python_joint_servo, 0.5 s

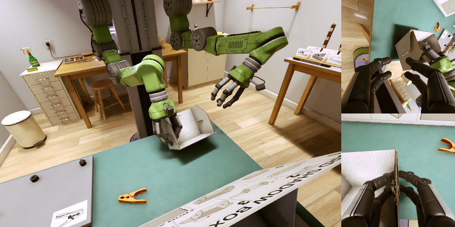R joints -17 -10 57 64 31 -108 135, 578 -69 69, 38 4 -92, 9 -100 0, 0, tips 18 -7 146, 18 6 146, -18 7 146, -18 -6 146. L joints 13 9 75 16 98 -148 161, 543 160 148, -12 -61 -79, 26 -78 56, 30, tips 18 23 147, 18 -23 146, -18 -23 147, -18 23 146. Torso joints 641. Base. Camera 975 -194 467, -78 27 -56, 37 93 -7
right.servo_j([-0.289, -0.170, 1.000, 1.116, 0.536, -1.893, 2.360])
right.gripper.move(0.000)
right.move_thumb(0.018, -0.007, 0.146)
right.move_index(0.018, 0.006, 0.146)
right.move_middle(-0.018, 0.007, 0.146)
right.move_ring(-0.018, -0.006, 0.146)
left.servo_j([0.228, 0.158, 1.311, 0.278, 1.714, -2.591, 2.812])
left.gripper.move(0.030)
left.move_thumb(0.018, 0.023, 0.147)
left.move_index(0.018, -0.023, 0.146)
left.move_middle(-0.018, -0.023, 0.147)
left.move_ring(-0.018, 0.023, 0.146)
torso.move(0.641)
base.move(0.000, 0.000, 0.000)

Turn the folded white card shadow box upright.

right.servo_j([-0.337, -0.403, 0.853, 1.438, 0.180, -1.325, 2.198])
right.move_thumb(0.019, 0.013, 0.134)
right.move_index(0.017, -0.026, 0.125)
right.move_middle(-0.019, -0.023, 0.126)
right.move_ring(-0.019, 0.023, 0.128)
left.servo_j([0.228, 0.159, 1.310, 0.275, 1.711, -2.589, 2.809])
